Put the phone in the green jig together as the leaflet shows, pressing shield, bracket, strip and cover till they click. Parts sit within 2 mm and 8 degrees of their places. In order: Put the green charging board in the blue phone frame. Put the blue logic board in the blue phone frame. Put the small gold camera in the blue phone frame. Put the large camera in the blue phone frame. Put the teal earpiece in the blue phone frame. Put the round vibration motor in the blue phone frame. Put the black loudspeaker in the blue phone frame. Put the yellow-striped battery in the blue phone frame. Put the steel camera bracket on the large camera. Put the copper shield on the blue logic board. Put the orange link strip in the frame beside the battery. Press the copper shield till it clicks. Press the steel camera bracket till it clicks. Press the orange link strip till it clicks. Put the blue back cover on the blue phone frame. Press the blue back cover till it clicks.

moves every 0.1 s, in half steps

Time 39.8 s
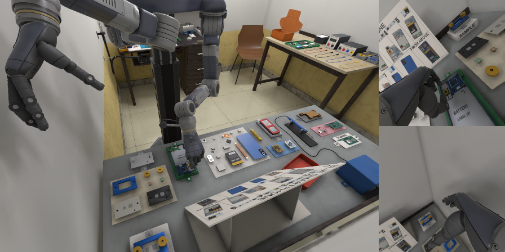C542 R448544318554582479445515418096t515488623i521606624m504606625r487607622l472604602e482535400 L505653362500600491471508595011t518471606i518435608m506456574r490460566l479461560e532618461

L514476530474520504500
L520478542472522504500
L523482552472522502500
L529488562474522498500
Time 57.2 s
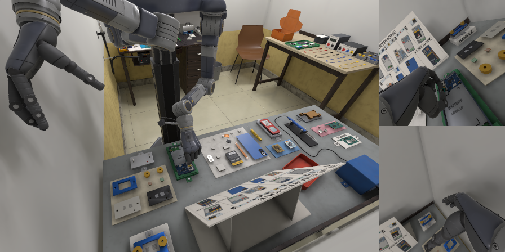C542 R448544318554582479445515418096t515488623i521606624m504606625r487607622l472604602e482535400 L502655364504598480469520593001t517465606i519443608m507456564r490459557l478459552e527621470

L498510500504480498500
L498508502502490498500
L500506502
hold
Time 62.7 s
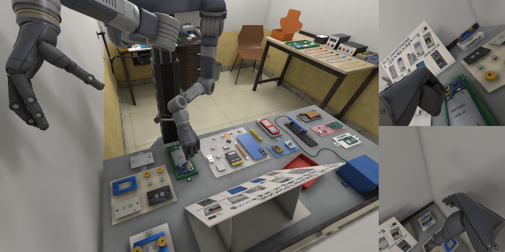C542 R448544318554582479445515418096t515488623i521606624m504606625r487607622l472604602e482535400 L502649365512594468467534588000t521456581i517452625m506456575r490460566l478461560e527622472

L498526504494502496500
L500518502
L502510502498500500500
L502504502
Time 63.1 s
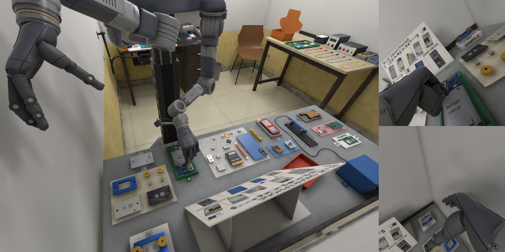C542 R448544318554582479445515418096t515488623i521606624m504606625r487607622l472604602e482535400 L501654365513593465468537587000t521456581i517452625m506456575r490460566l478461560e527622474

L500502502
hold
hold
L502500502
L504500504
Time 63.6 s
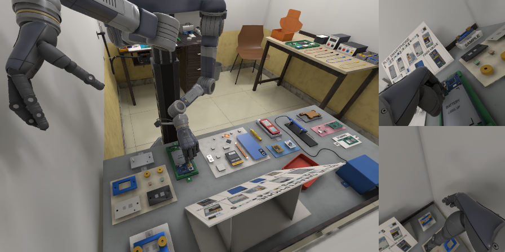C542 R448544318554582479445515418096t515488623i521606624m504606625r487607622l472604602e482535400 L501654365513593465468538587000t521456581i517452625m506456575r490460566l478461560e527622474

Li500501500
L504500504
L502502502
L502506502
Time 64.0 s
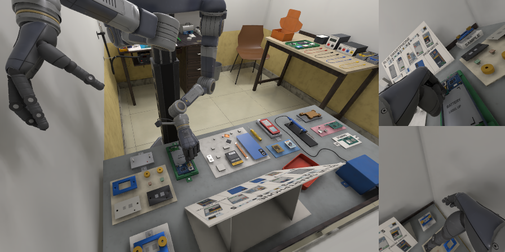C542 R448544318554582479445515418096t515488623i521606624m504606625r487607622l472604602e482535400 L502654365513593465468537587000t521456581i517453624m506456575r490460566l478461560e528622475

hold
hold
L500500502
L500496502i500499500
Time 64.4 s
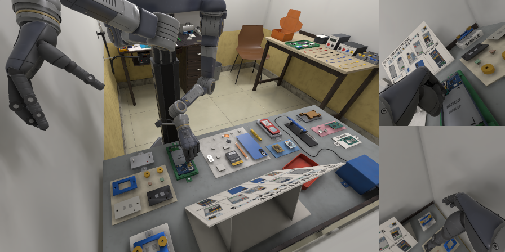C542 R448544318554582479445515418096t515488623i521606624m504606625r487607622l472604602e482535400 L502654365513593465468538587000t521456581i517453624m506456575r490460566l478461560e528622475

L500494502
L500490502
L500480502i500498501
L500472502i500498501
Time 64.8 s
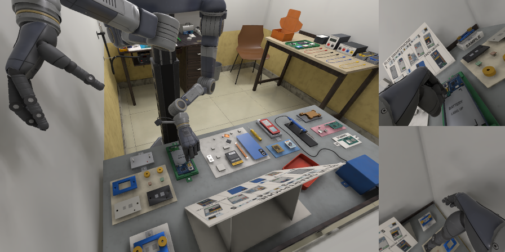C542 R448544318554582479445515418096t515488623i521606624m504606625r487607622l472604602e482535400 L502651365513593465468537587000t521456581i518453624m506456575r490460566l478461560e527622475

L500470502
L500470502
L500480502
hold
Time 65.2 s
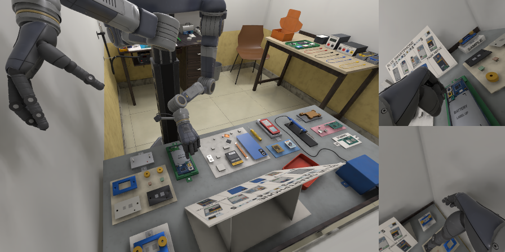C542 R448544318554582479445515418096t515488623i521606624m504606625r487607622l472604602e482535400 L502647365513593465468537587000t521456581i518452625m506456575r490460566l478461560e527622474

hold
L498512502
L496524502
L496528502
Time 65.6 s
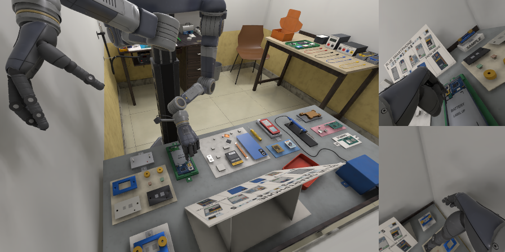C542 R448544318554582479445515418096t515488623i521606624m504606625r487607622l472604602e482535400 L502650365513593465468537587000t521456581i518452625m506456575r490460566l478461560e527622474

L498526502500500502500
L500518502
L502510502
L502504502
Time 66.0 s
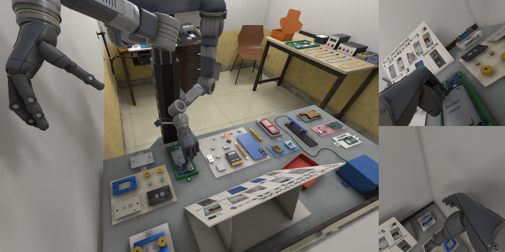C542 R448544318554582479445515418096t515488623i521606624m504606625r487607622l472604602e482535400 L501654365512593465468537587000t521456581i518452625m506456575r490460566l478461560e527622474

L500502502
L500502502
Li499500500
L502500502
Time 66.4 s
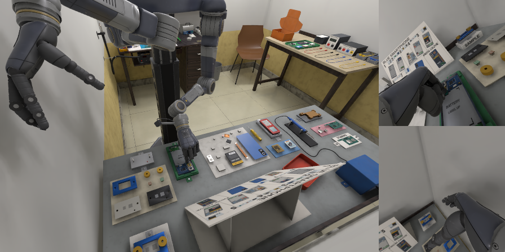C542 R448544318554582479445515418096t515488623i521606624m504606625r487607622l472604602e482535400 L501654365512593465468537587000t521456581i517452625m506456575r490460566l478461560e527622474

hold
L504500502
L504500504i500501500
L504502504
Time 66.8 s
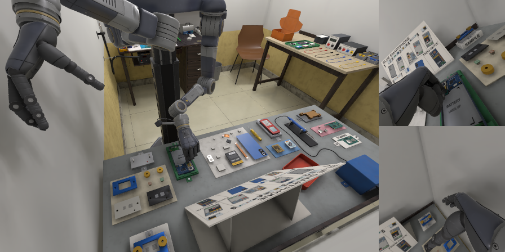C542 R448544318554582479445515418096t515488623i521606624m504606625r487607622l472604602e482535400 L502654365512593465468537587000t521456581i517452625m506456575r490460566l478461560e528622475

L502506502
hold
hold
L500502502
L500498502
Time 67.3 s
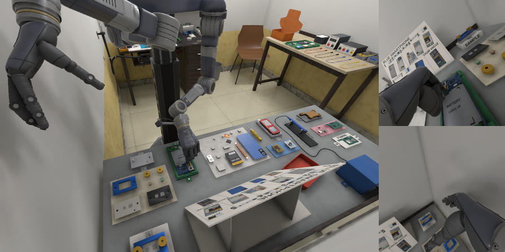C542 R448544318554582479445515418096t515488623i521606624m504606625r487607622l472604602e482535400 L502654365512593465468537587000t521456581i517452625m506456575r490460566l478461560e528622475

L500494502
L500490502
L500480502
L500474502
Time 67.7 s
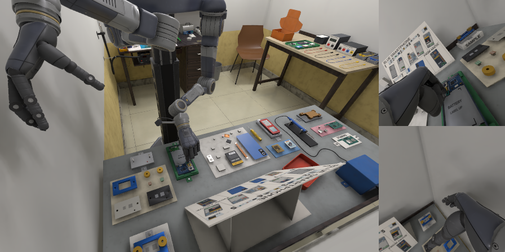C542 R448544318554582479445515418096t515488623i521606624m504606625r487607622l472604602e482535400 L502652365512593465468537587000t521456581i517452624m506456575r490460566l478461560e528622475

L500470502
L502470502
L502480502
hold
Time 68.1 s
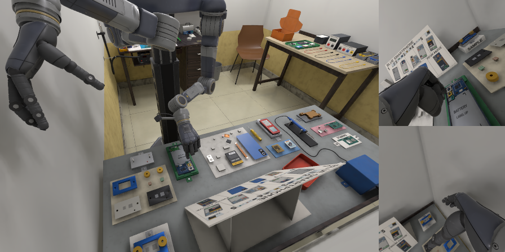C542 R448544318554582479445515418096t515488623i521606624m504606625r487607622l472604602e482535400 L502647365512593465468537587000t521456581i517452624m506456575r490460566l478461560e527622474

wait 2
Lt500500502i499497501
Lt499502517i498483504
Lt497519538i498468504
Lt495542541i498451499
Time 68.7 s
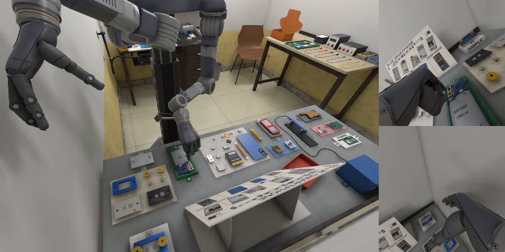C542 R448544318554582479445515418096t515488623i521606624m504606625r487607622l472604602e482535400 L502647365512593465468537587000t520458598i515438628m506456575r490460566l478461560e527622474

Lt496553526i500461497
Lt497541507l501500499
Lt499519499i500487497
Lt500507498i500490497
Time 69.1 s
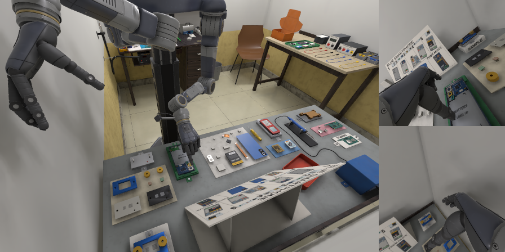C542 R448544318554582479445515418096t515488623i521606624m504606625r487607622l472604602e482535400 L502647365512593465468537587064t515508624i515403626m506456575r490460566l478461560e527622474

hold
hold
L500494502500500502500t500494501i500504501
L502488504502500506500t500485501i500512501
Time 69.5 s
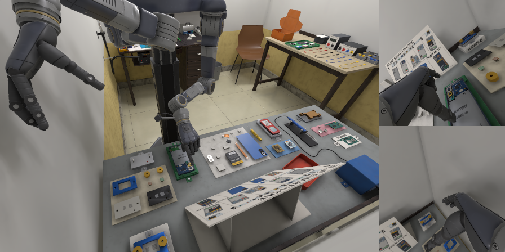C542 R448544318554582479445515418096t515488623i521606624m504606625r487607622l472604602e482535400 L502647365512593465468537587070t516511623i515396624m506456575r490460566l479461559e527622474

L508484508502500508500t500484499i500512501
L514482512502502508500t500487495i500509500
L520480516502502510500t500489488i500509490
L526482522500500510500t500489484i500511485
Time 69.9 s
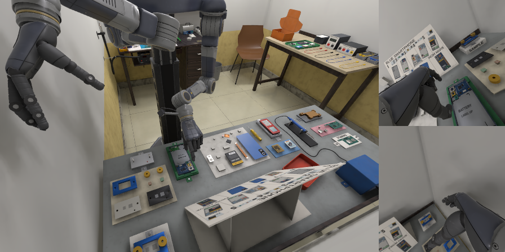C542 R448544318554582479445515418096t515488623i521606624m504606625r487607622l472604602e482535400 L504643367506594466466534588046t516494621i515409626m506456575r490460566l479461559e528623477

L532484528498500508500t501490487i501511483
L536488532498502508500t501488493i501509490
L538490536498500508500t501490498i502510496
L542492538496500506500t501488499i501510499
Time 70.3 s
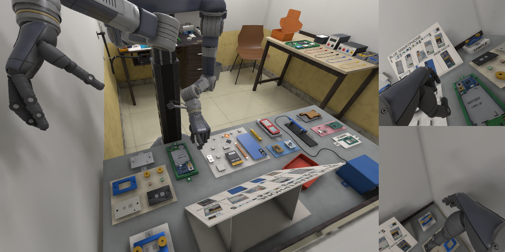C542 R448544318554582479445515418096t515488623i521606624m504606625r487607622l472604602e482535400 L512640374499594465464532588022t517478607i516426608m506456575r490460566l479461559e531624486

L544494540496500504500i501512500
L544498540496498502500i500505500
L542500540i501505500
L542502538500496500500i500501499
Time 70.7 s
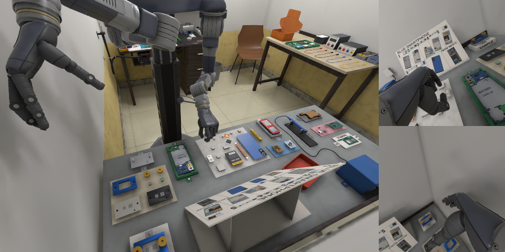C542 R448544318554582479445515418096t515488623i521606624m504606625r487607622l472604602e482535400 L521639383497593463463534587009t518470606i517435608m506456574r490460566l479461559e532623499

L542502538502496498500t499504499i501505498m500500499r500500499l500500499
L540504538502496496500t500501500i500503500m501500500r500500499l500500501
L540508538504496494500i500501500m501500500l500500501
L540510538508498494500t500496499i500501499m500500499r500500499l500500499
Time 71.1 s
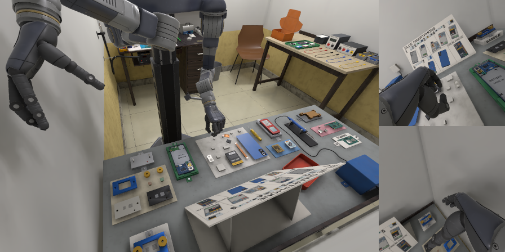C542 R448544318554582479445515418096t515488623i521606624m504606625r487607622l472604602e482535400 L531641391501594465461533586009t517471606i518438608m507457574r490460566l478461560e532622508

L540512536510498496500t500497500i500500501m499500500r500500501l501500500
L540514536512496496500i500503500r500499500l501500499
L538518534514496496500t500498501i500500501r500500501l501500501
L534520532516496498500t500498500i500502499
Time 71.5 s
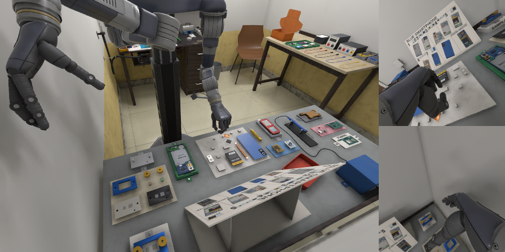C542 R448544318554582479445515418096t515488623i521606624m504606625r487607622l472604602e482535400 L540644400504596473460526588005t517468606i518440608m506457574r490460566l479461559e531620513

L532524528516498500500t500499500i500499500
L528524522516498502500
L522526518516498502500
L516526514516498502500
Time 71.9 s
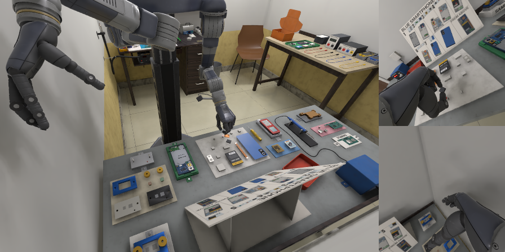C542 R448544318554582479445515418096t515488623i521606624m504606625r487607622l472604602e482535400 L545649405504599484458516590004t517467606i518439608m506457574r490460566l479461560e530620513

L510524510514498502500
L506522506512498502500
L504518502510498502500
L502514502508500502500
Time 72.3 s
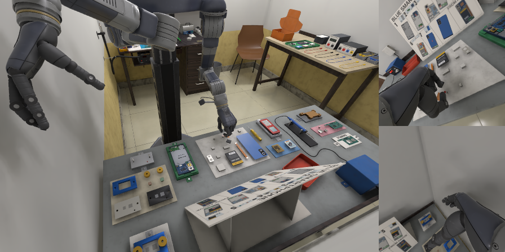C542 R448544318554582479445515418096t515488623i521606624m504606625r487607622l472604602e482535400 L547655407502600495457505590005t517467606i518439608m506457574r490460566l479461560e530621510

L500512502506500502500
L500508500
hold
hold
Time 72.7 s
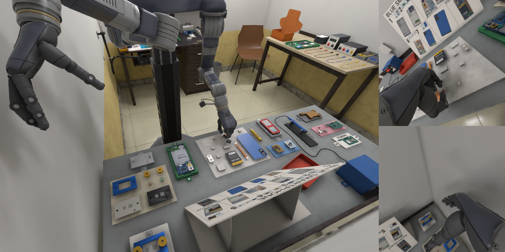C542 R448544318554582479445515418096t515488623i521606624m504606625r487607622l472604602e482535400 L548657407501600498457502590005t517467606i518439608m506457574r490460566l479461560e530622508

hold
L502504502
L504510502
L502510502
L500506502
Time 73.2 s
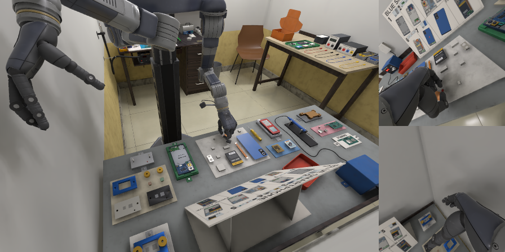C542 R448544318554582479445515418096t515488623i521606624m504606625r487607622l472604602e482535400 L548659407501600498457502590005t517467606i518439608m506457574r490460566l479461560e529621509

hold
hold
Lt500496500i500504500
Li500505500
